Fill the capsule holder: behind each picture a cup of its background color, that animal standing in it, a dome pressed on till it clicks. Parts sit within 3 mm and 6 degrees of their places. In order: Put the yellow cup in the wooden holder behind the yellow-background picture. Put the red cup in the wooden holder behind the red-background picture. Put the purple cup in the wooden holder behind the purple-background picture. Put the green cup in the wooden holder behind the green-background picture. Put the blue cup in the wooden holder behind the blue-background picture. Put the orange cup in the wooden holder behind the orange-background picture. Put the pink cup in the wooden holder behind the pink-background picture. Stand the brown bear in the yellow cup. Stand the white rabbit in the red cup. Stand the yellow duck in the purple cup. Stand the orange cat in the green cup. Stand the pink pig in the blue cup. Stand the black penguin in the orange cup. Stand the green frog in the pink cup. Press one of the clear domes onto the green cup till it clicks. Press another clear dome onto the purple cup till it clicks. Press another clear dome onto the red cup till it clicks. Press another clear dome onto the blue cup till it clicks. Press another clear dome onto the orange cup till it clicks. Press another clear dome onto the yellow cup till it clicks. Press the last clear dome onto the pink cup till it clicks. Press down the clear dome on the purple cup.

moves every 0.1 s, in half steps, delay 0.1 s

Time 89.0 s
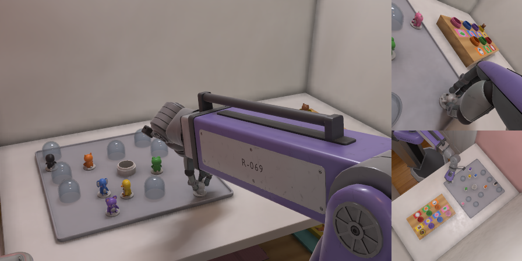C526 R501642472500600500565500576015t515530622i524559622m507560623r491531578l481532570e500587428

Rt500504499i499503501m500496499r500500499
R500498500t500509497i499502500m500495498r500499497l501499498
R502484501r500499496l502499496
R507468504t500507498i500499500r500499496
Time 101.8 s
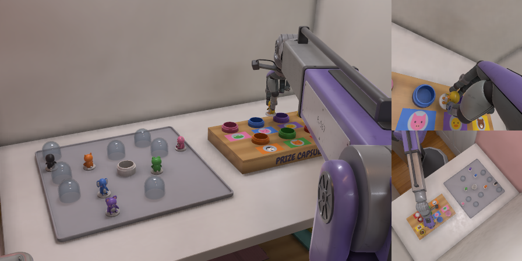C526 R558625555500600500501500600015t515531622i524561623m507559623r492529569l483531561e559573500

R540506532
R520506516t502508498m499496499
R509502504
R502498500
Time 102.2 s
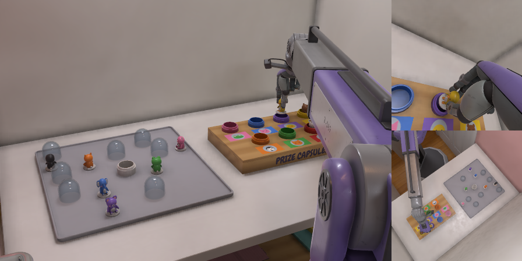C526 R566626561500600500501500600014t515531622i524561623m506558623r492529569l483531561e567574508

hold
hold
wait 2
R497496497
hold
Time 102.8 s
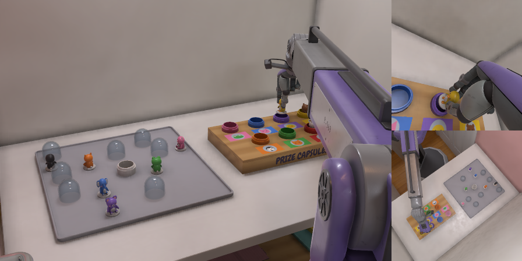C526 R566626561500600500501500600014t516531622i524561623m506558623r492529569l483531561e567575508

hold
hold
R502506500
R504514499
R504522499t500508498i499495499
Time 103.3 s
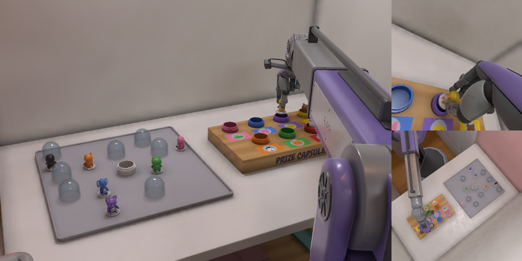C526 R566626561500600500501500600014t516531622i524561623m506558623r492529569l483531561e567575508

R501526498
R500528498
R500522498
R498512499
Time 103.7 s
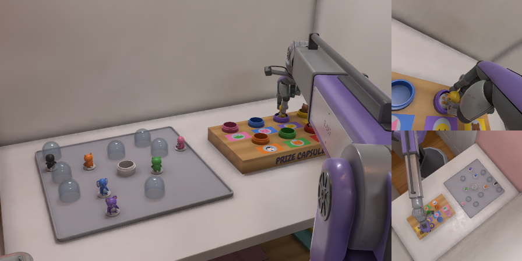C526 R566632561500600500501500600014t515531623i524561623m506558623r492529569l483531561e568580508

R500502498
hold
hold
hold
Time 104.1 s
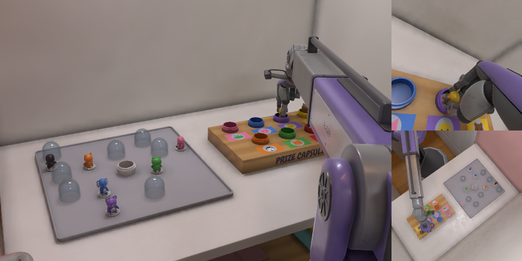C526 R566634561500600500501500600014t515531623i524561623m506558623r492529569l483531561e568581508

R498498499500502500500t500504499i500498500m500499500r500500499
R498498499500506500500t501500500i500499500m500499500r499500500l499500500
R500498498500506500500t500499500i500501500m500501500r499500500l499500500
R500498498500506500500r500500499l501500500
R500498498500506500500t500499500i500502501m500502500r501500500l501500500
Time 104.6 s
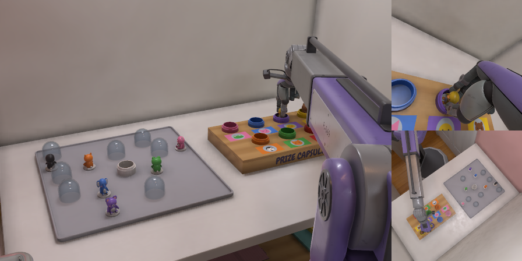C526 R566634561500600500504500600016t516529623i524561623m506558623r491529569l482531561e567581508

R500498498500506500500m500502500
R500494500t500495499i500506500m500506500l500500501
R498486499500502500500t500494499i500508500m500511500r499501503l500501504
R493468496t500492499i500511500m500513500r499502505l500501505
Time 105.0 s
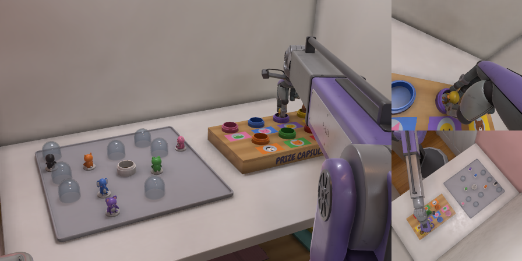C526 R566633561500600500508500600020t515528623i524564623m506561623r492529569l483531561e566581508

R484450492t500491500i500512500m500513500l500501505
R457444481t500490500i500511499m500512500r500501503l500501504
R429450467t500491500i500509499m500510500r500500502
R406468458500498500500r500500502l500501502
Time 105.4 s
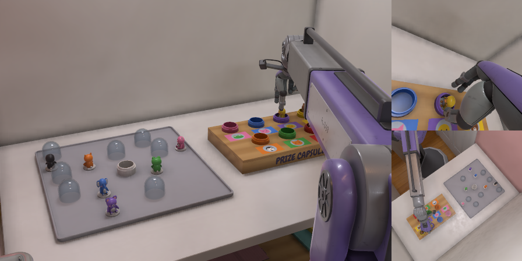C526 R562625560500600500508500600044t515517622i524578624m506576623r492531575l482531566e563574507

R399488454r500500502l500501502
R397502454500498500500t500499500l500501502
R397504454r500500501
R395506455500498500500
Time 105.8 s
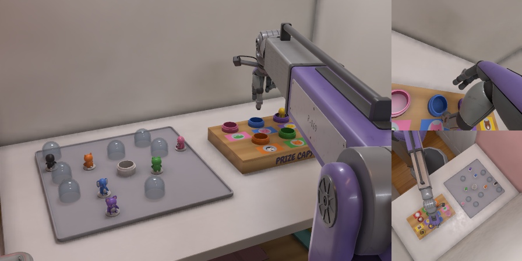C526 R543622551500600500507500600056t515512622i524583623m506583623r492531577l482533568e546571498

R395506455l500500501
R395506455498498500500
R395506455l500500501
R397506454500498500500l500500501
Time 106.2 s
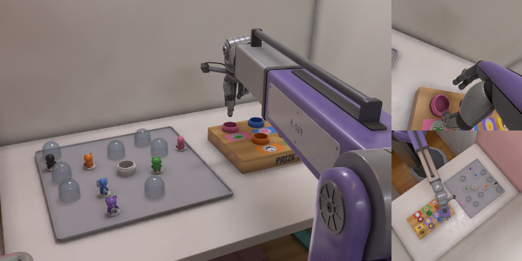C526 R521623542500600500506500600056t515512622i524583623m506583623r492531578l482533569e528572489

R397506454
R397506454500498500500l500500501
R397506456
R395506455499498502500
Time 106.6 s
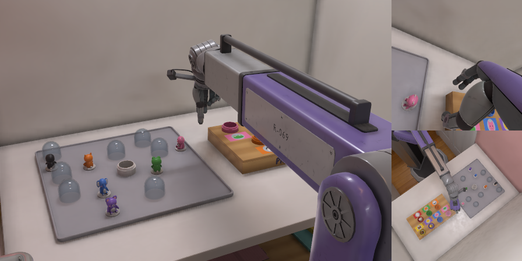C526 R500625533501600500505500600056t515512622i524583623m506583623r492531578l482532570e510574481

R395506455
R397506454500498500500
R397506454500498500500
R397506454
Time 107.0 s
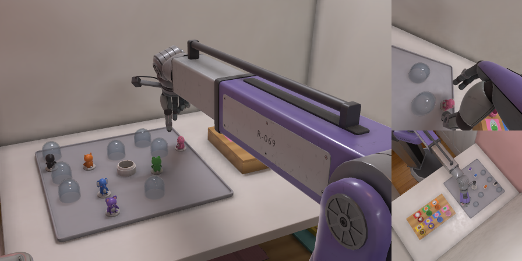C526 R478627524500600500504500600056t515512622i524583623m506583623r492531578l482532570e492575474

R397506454500498502500
R395506455500496500500
R397506456
R399506456
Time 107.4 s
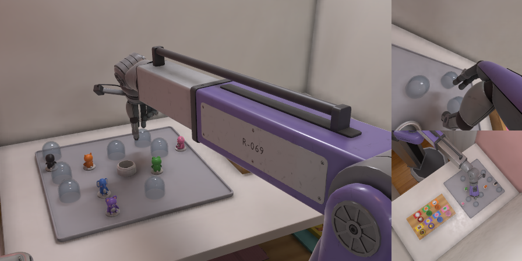C526 R457628515501600500503500600056t515512622i524583623m506583623r492531578l482532570e474576466

R401506455500498502500
R406508456
R415510462
R438512473
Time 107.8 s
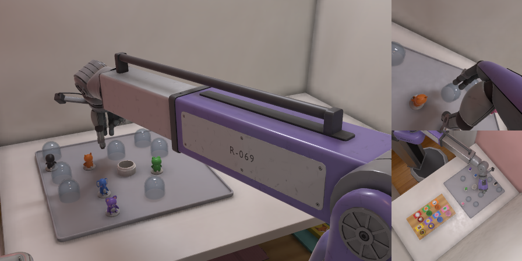C526 R437630506500600500502499600056t515512622i524583623m506583623r492531578l482532570e456578459

R463510484
R486506493
hold
R502498500
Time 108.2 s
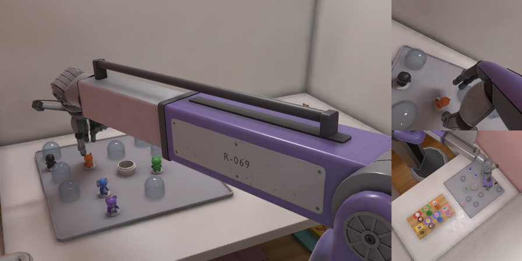C526 R427632503500600500502500600056t515512622i524583623m506583623r492531578l482532570e448580456

hold
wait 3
R504498499
hold
R504498499
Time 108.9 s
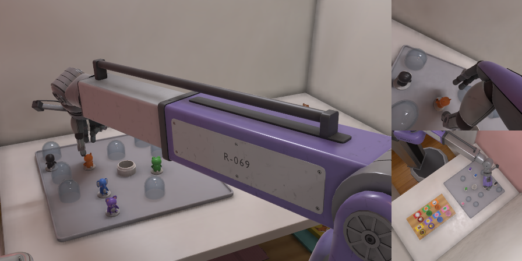C526 R427632503500600500502500600056t515512622i524583623m506583623r492531578l482532570e448580456

hold
hold
R502514500t500504500i500496500m500496500
R500530502t500507500i500493500m500493500
R500538502t500510500i500490500m500490500
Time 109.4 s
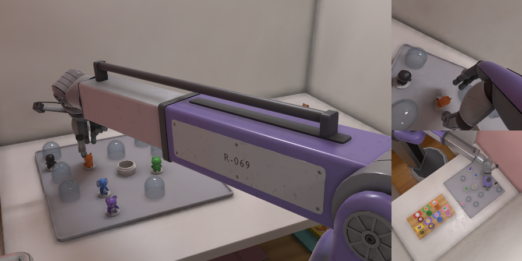C526 R427634503500600500502500600053t515513622i524581623m506581623r492531578l482532570e448581456

R500536500t500510500i500489500m500489500
R502524500i500488500m500488500
R502514500i500488500m500488500
R502506500t500504500i500489499m500488500
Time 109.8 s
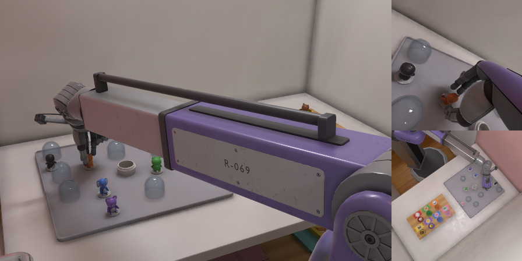C526 R427641503500600500502500600029t516524622i524568623m506567623r492531578l482532570e448587457

Rt499506500i500494500m500494500
Rt499509500i500496500m500496500
Rt500511500i500498500
Rt501504499i499497500m500496499
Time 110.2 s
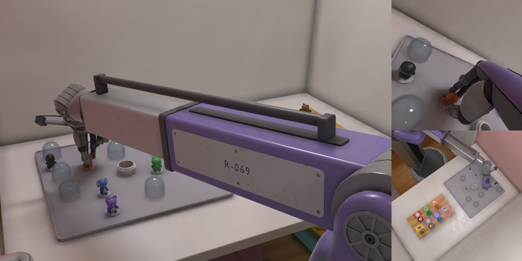C526 R427642503500600500502500600015t515530622i524560622m506559623r492531578l482532570e448588457

Rt501503498i499496499m500494498r500499496l501499497
Rl501499496
R502494500t500506498i499495499m500494499r500499496
R504480499t500508498i500496499m500496499r500499496l501499496
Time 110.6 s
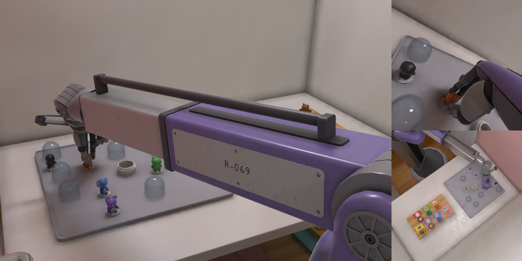C526 R427642503500600500502500600013t515529622i524558622m506556623r492531575l482532567e448588457

R511464502
R534446506t500507498r500499496l501500497
R560438513m500496498r500499496
R589448518
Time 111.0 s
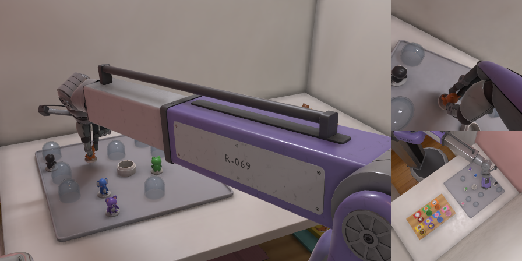C526 R431634504500600500502500600012t515529622i524557622m506556623r492530571l483531563e450583457

R606470522498498500500r500500497l501500499
R615484526
R617490526
R617494526
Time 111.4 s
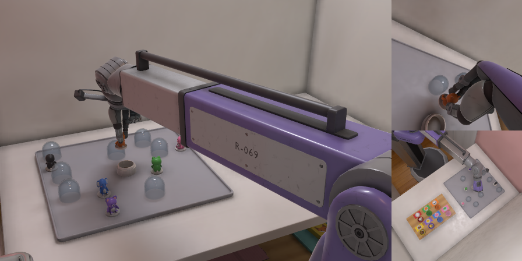C526 R452628509500600500501500600012t515529622i524557622m506556623r492529569l483531561e468576460

R617496524
R615496524
R617494524
R617494524
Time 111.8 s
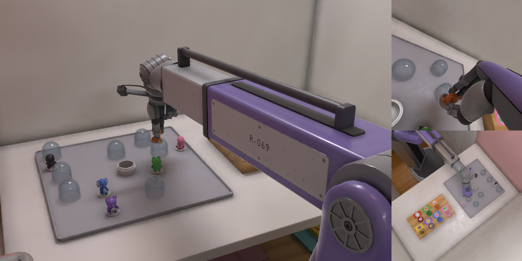C526 R476627514499600499501501600012t515529622i524557622m506556623r492529569l483531561e489576464

R615494524
R615494526
R615494524
R615494524
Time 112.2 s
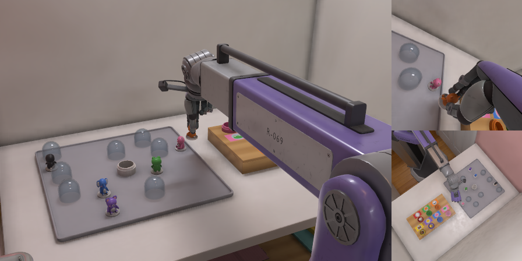C526 R500627519499600499501501600012t515529622i524557622m506556623r492529569l483531561e509575467

R615494524
R615494524
R615494524
R615494524
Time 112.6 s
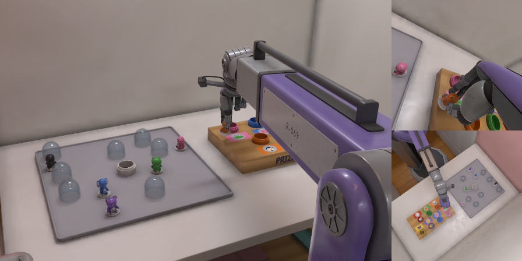C526 R523626524499600499501501600012t515529622i524557622m506556623r492529569l483531561e529574471

R615494524
R613494525
R613494525
R606498522
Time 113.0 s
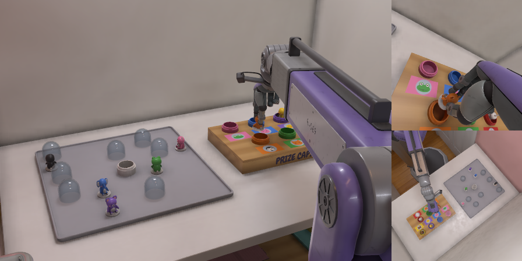C526 R546625529499600499501501600012t515529622i524557622m506556623r492529569l483531561e549573476

R597500520
R571504514
R543506508
R519506502
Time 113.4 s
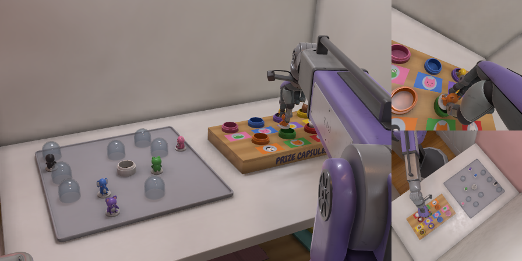C526 R564626533499600499501501600012t515529622i524557622m506556623r492529569l483531561e565574480

R506502501
hold
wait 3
R498498499
R496498499
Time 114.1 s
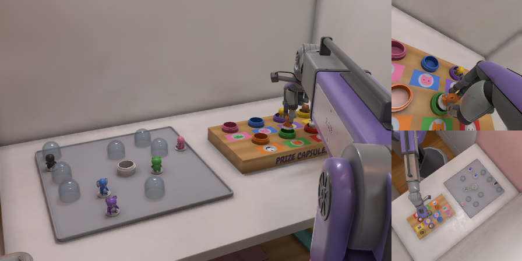C526 R566626534500600500501500600012t515529622i524557622m506556623r492529569l483531561e567574481

Rt500508498i499498500m500495498r500500498
hold
hold
R502506500
R502514501
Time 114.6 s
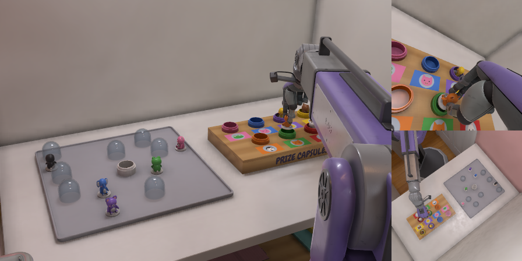C526 R565626534500600500501500600012t515529622i524557622m507556623r492529569l483531561e566574481

R502524501
R502528500
R500528500
R500520500
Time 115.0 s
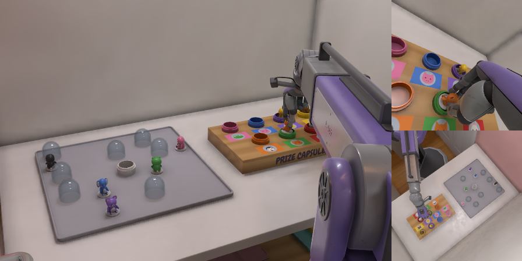C526 R566631534500600499501501600012t515529622i524557622m507556623r492529569l483531561e567578482

R500512498
hold
hold
hold
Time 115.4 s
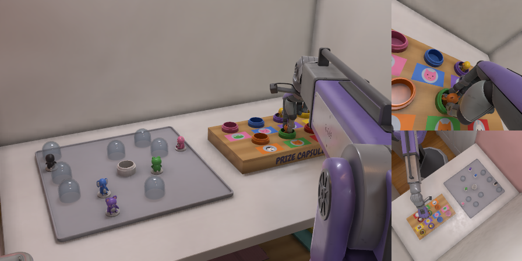C526 R566634534500600500501500600012t515529622i524557622m507556623r492529569l483531561e567581482

R500498500500498500500t500504499i500499500m499497499r500500499
R500498500500496500500t500501500i501500500m500499500r500499500
R500498498500494500500t500499500i500501500m500501500r499500500
R500498498502494500500r500500499
